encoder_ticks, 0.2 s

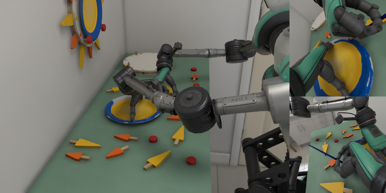R joints 44 53 -36 99 114 -76 -13, 433 -132 63, -56 44 -70, 60 80 3, 0, tips 17 38 106, 19 54 108, 7 45 62, -10 43 56, -22 42 51. L joints 80 -1 -71 49 90 -63 -49, 577 -133 2, 0 -1 -100, -3 100 -1, 96, tips 15 37 105, 21 -130 107, 4 -131 108, -13 -131 105, -31 -125 83. Torso joints 191. Base. Camera 331 878 603, 18 -87 -46, -98 -19 -3
2550,2646,1639,3172,3340,1189,1900,0,17,38,106,19,54,108,7,45,62,-10,43,56,-22,42,51,2963,2042,1237,2600,3071,1333,1489,96,15,37,105,21,-130,107,4,-131,108,-13,-131,105,-31,-125,83,191,0,0,2048

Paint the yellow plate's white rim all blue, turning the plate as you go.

2613,2605,1626,3050,3362,1047,1800,0,20,59,95,26,30,80,7,45,62,-10,43,56,-22,42,51,2962,2037,1235,2591,3072,1329,1483,96,16,39,103,21,-129,107,5,-129,109,-13,-131,105,-31,-125,83,191,0,0,2048
